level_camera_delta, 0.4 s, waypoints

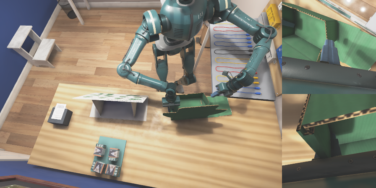R 93 1011 312, 2 93 -36, 100 0 5, 9. L 358 920 378, -50 87 -4, 87 50 6, 0. Base. Camera 1035, -10 91 40, 99 11 0

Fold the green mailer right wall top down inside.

R500501500499500500491 L498570493501501500501 B500500500
